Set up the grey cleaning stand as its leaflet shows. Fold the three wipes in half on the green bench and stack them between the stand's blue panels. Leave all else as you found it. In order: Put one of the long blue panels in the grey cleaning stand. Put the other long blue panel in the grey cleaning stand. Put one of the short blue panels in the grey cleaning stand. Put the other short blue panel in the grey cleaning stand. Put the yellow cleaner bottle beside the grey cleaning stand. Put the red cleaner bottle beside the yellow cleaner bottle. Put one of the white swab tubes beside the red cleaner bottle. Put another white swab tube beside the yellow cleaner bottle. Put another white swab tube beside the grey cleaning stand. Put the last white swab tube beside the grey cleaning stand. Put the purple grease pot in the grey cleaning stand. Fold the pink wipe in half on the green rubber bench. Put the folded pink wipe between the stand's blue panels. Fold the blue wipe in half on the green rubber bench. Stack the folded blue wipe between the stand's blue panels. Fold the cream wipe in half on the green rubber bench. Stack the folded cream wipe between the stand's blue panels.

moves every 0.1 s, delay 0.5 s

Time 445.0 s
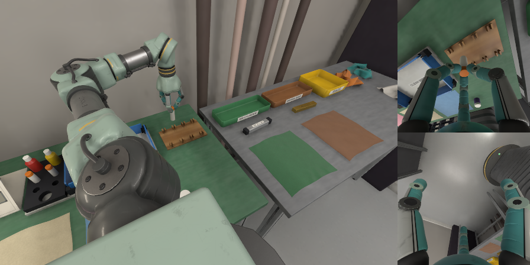C545 R617570139500600500453500588142t500418647i571541647m429541647e614526206 L473617403499600499589501546014t500515646i512493646m486492646e425562352 E562545

B460494499
B452492499
B445492499
L501499499 B439491499
B435490499
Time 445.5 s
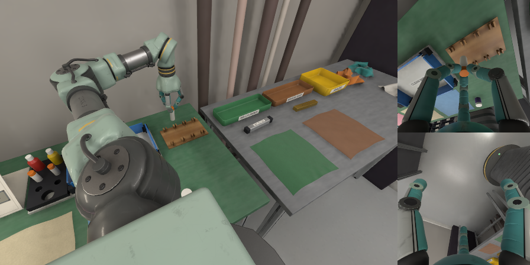C546 R616571138499600500453500588142t500418647i571541647m429541647e611526203 L472617402499600499589501545014t500515646i512493646m486492646e421562349 E562545

B431489498
B428489498
B426489498
B426488499
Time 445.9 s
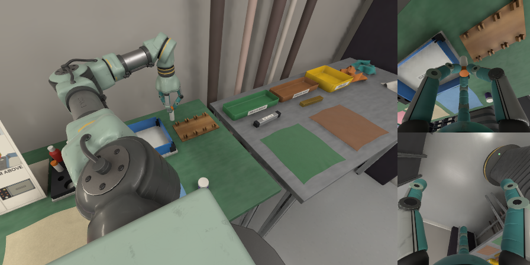C545 R616570138500600500453500589142t500418647i571541647m429541647e611526203 L473617402499600499589501546014t500515646i512493646m486492646e421562350 E562545

B427488499
B430489499
B433490498
B438491498
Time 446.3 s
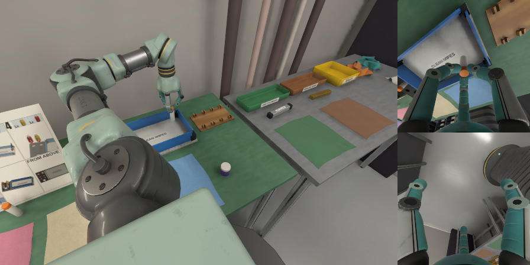C545 R617570138500600500453500588142t500418647i571541647m429541647e611526203 L473617402499600499589501546014t500515646i512493646m486492646e421562349 E562545

B444492499
B451493499
B458493499
B467494499
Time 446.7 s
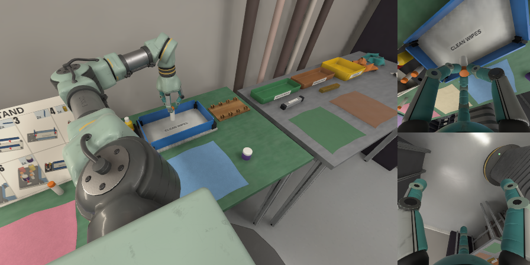C545 R617570139500600500454500589142t500418647i571541647m429541647e612527205 L474617403499600500589501545014t500515646i512493646m486492646e423562351 E562545

B476496500
Li488507493m513506493 B485498500
hold
hold
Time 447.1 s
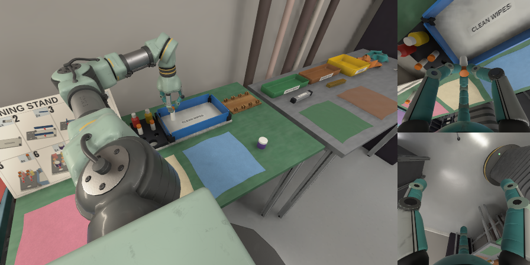C545 R618570139500600500453500589142t500418647i571541647m429541647e615527207 L474617403500600500589501545014t500515646i512493646m486492646e426561353 E562545

hold
hold
hold
hold
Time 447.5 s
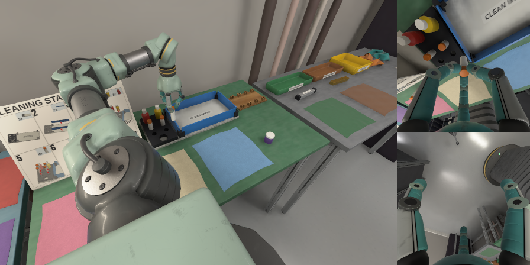C545 R618570139500600500453500588142t500418647i571541647m429541647e615527207 L474617403500600500589501545014t500515646i512493646m486492646e426562353 E562545

hold
hold
hold
L499499499
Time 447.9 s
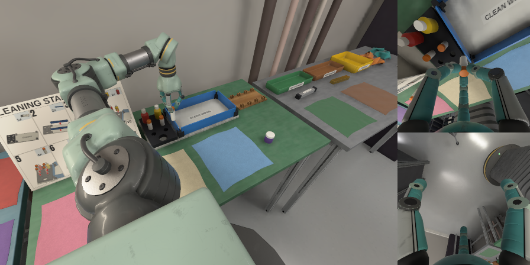C545 R617570139500600500453500588142t500418647i571541647m429541647e613526205 L473617403499600499589501545014t500515646i512493646m486492646e424562351 E562545

L491499496
L482500492
R498499497 L471502489500501500500
L465504486500502500500
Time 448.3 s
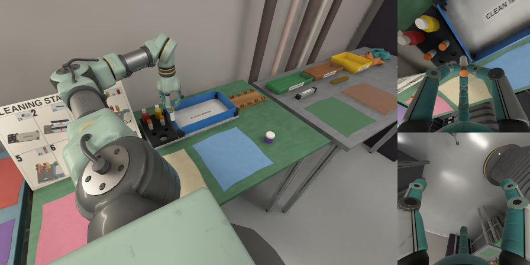C545 R617570139500600500453500589142t500418647i571541647m429541647e614526206 L473617403499600499589501545014t500515646i512493646m486492646e425562352 E562545

L463507486e477507478
L467509486501502499500e480511479
L473511488
L478512489500502500500
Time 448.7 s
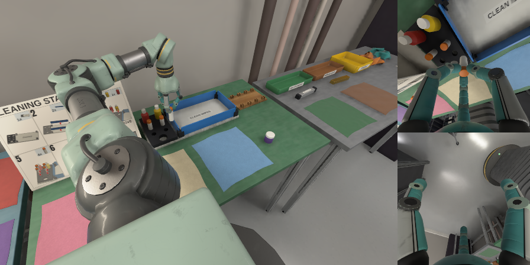C545 R617570139500600500453500588142t500418647i571541647m429541647e614526206 L469617401499600499589501545014t500515646i512493646m486492646e421562349 E562545

L484512491
L489510493
hold
hold
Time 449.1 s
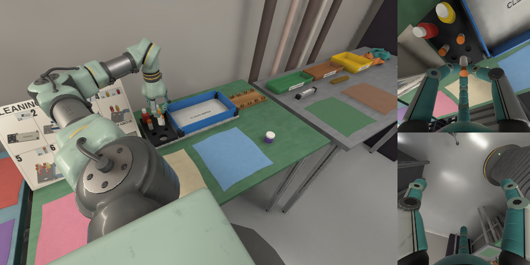C545 R617570139500600500453500589142t500418647i571541647m429541647e614526206 L457620397500600500590500543014t500515646i512493646m486492646e413566341 E562545

hold
hold
hold
L499501499500499499500
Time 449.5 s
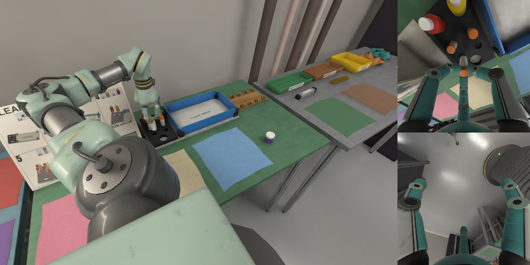C545 R617571139500600500453500588142t500418647i571541647m429541647e614527206 L452625395500600500591501542014t500515646i512493646m486492646e410567338 E562545

L498503499
L497507499500498499500
L496508499500497499500
L497509498499496499500
L497508498499497499500
L499506499
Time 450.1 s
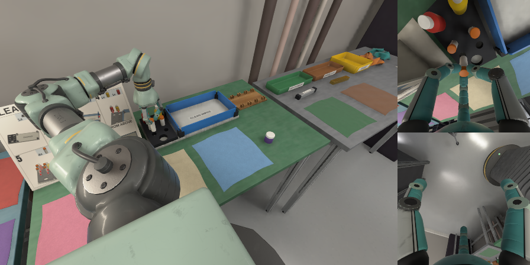C545 R617571139500600500453500588142t500418647i571541647m429541647e614527206 L452626395500600499590500543014t500515646i512493646m486492646e410568337 E562545

L499506499
L500505499
L500504499
L499504498e501506500
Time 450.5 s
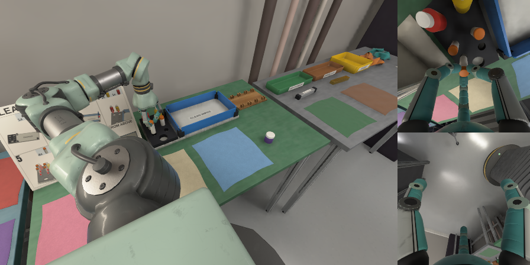C545 R617571139500600500453500588142t500418647i571541647m429541647e614527206 L451630395501600499589499546014t500515646i512493646m486492646e410569337 E562545

L499503498
L499502498
L500500499
hold
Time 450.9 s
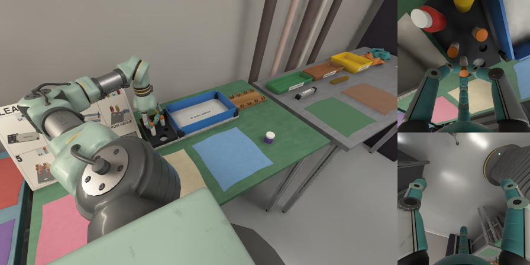C545 R617571139500600500453500588142t500418647i571541647m429541647e614527206 L451632395502600498589499546014t500515646i512493646m486492646e410570337 E562545

hold
hold
L499501499
L499503499
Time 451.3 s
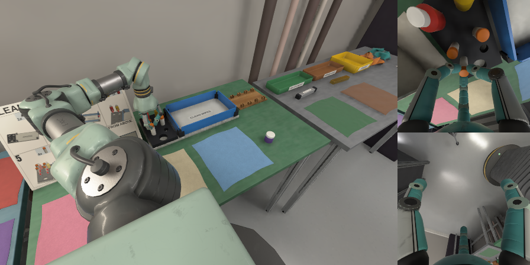C545 R617570139500600500453500589142t500418647i571541647m429541647e614526206 L451633395502600498589499546014t500515646i512493646m486492646e411571337 E562545

L500505499
L500505498
hold
hold
hold
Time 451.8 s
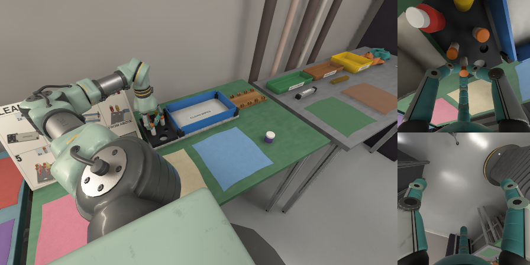C545 R617570139500600500453500588142t500418647i571541647m429541647e614526206 L451634395502600498589499546014t500515646i512493646m486492646e411571337 E562545

hold
Lt500492496i491505495m510506495
L499499499t500497499i497502499m503502499
Lt500501500i501500500m499500500
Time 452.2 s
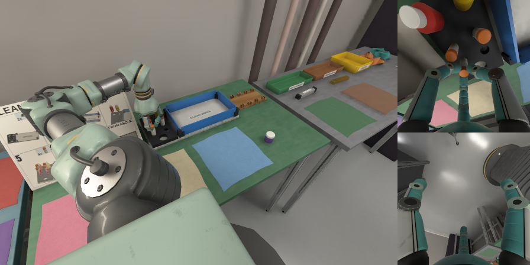C545 R617570139500600500453500588142t500418647i571541647m429541647e614526206 L451635395502600499589499546014t500515646i512493646m486492646e411572337 E562545

Lt500502500i502499500m498499500
Lt500503500i503498500m497498500
Lt500504500i503498500m497498500
Lt500508500i507496500m494496500
Lt500506500m496498500
Lt500504500
hold
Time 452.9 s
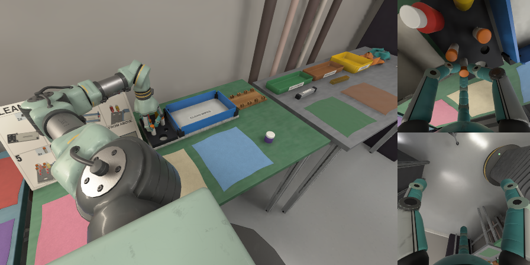C545 R617570139500600500453500588142t500418647i571541647m429541647e614526206 L451635395502600498589499546020t500518646i515491647m483490646e411572337 E562545

hold
L500492499
L500485499
L501480499
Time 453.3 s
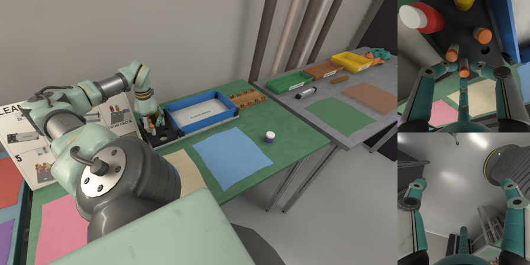C545 R617570139500600500453500588142t500418647i571541647m429541647e614526206 L451635395502600498589499546033t500525646i521488647m479488646e411572337 E562545

L500480499
L500486498
hold
hold
hold
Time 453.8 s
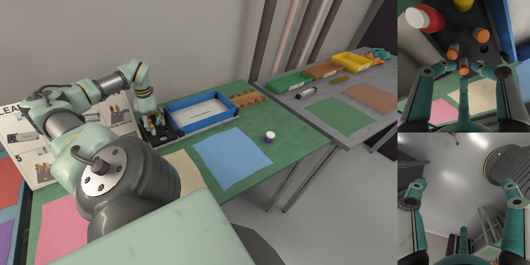C545 R617570139500600500453500588142t500418647i571541647m429541647e614526206 L451632395502600498589499546033t500525646i522488647m479488646e410570337 E562545

L504496493t500504500i504498500m496498500
L508493486501499500500e498505496
L514491477502499501500i503498500
L515490470m498499500
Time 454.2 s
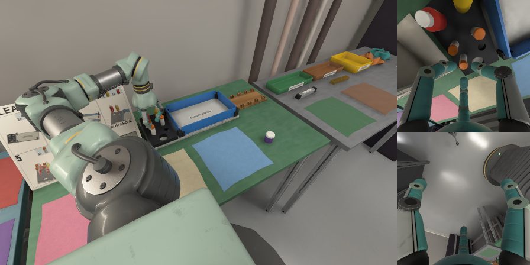C545 R617570139500600500453500588142t500418647i571541647m429541647e614526206 L451629395502600498589499546033t500525646i522488647m479488646e410568337 E562545

L510492464501500501500
L499494459
L483496455e478506465
L470497453
L459499458
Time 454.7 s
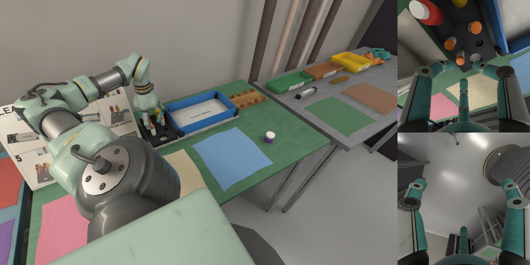C545 R617570139500600500453500588142t500418647i571541647m429541647e614526206 L454627390501600500588499547041t500528646i525486647m476486646e409570334 E562545

L455499464e476498449
L451500470e479496449
L451500472e483495451
L458500478e487494459
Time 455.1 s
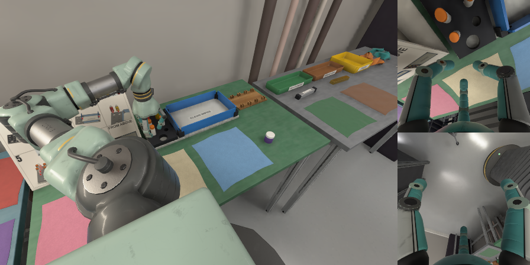C545 R617570139500600500453500588142t500418647i571541647m429541647e614526206 L453626375500600500588500547042t500529646i525486647m475486646e401571323 E562545

L469500483
L476501488500501501500e493479481
L479500489e493446489
L479500489e496416494
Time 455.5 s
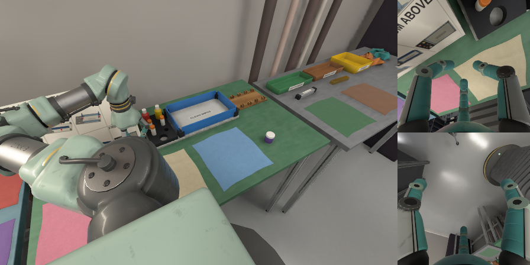C545 R617570139500600500453500589142t500418647i571541647m429541647e614526207 L437626363501600500588499547042t500529646i525486647m475486646e393570305 E562545

L476501486e505400501
L470501484500499499500e515406508
L468502484e517428508
L469505487501499499500e513456505
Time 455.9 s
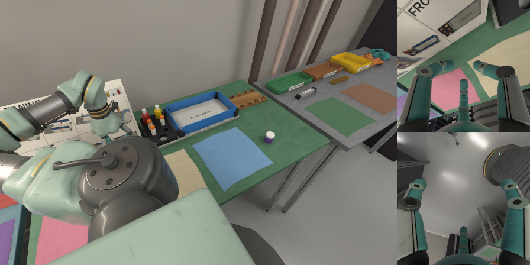C545 R617570139500600500453500588142t500418647i571541647m429541647e615527207 L425626358500600500589500546042t500529646i525486647m475486646e390562296 E562545

L476508491e507480503
L482509495e503492503
L490506497
L495503498
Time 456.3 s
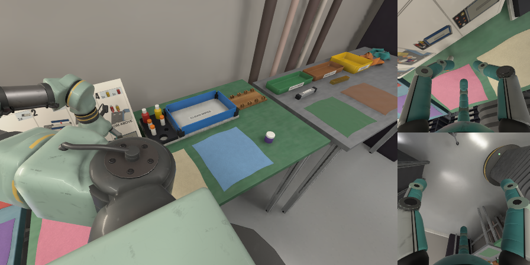C545 R617570139500600500453500588142t500418647i571541647m429541647e614527207 L415627352500600499588500547042t500529646i525486647m475486646e393530298 E562545

L499500499
hold
hold
hold
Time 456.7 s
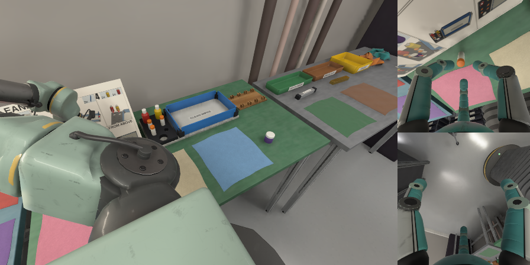C545 R617571139500600500453500588142t500418647i571541647m429541647e614527207 L408630350501600500588499547042t500529646i525486647m475486646e395525299 E562545

L499501499e502498504
L499504499e503498508
L500508499e503499510
L500511500e503501512
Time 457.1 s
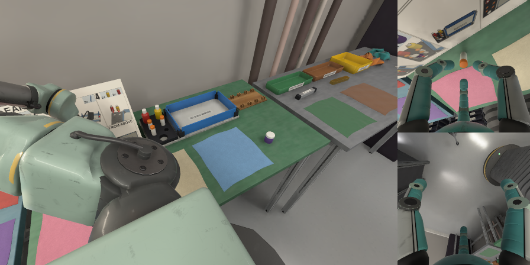C545 R617571139500600500453500588142t500418647i571541647m429541647e614527207 L408631350501600500588499547042t500529646i525486647m475486646e395525299 E562545

L500513500e503502513
L500513500e503502514
L500511499e503501512
L499508499500500501500e503500511
Le502500506
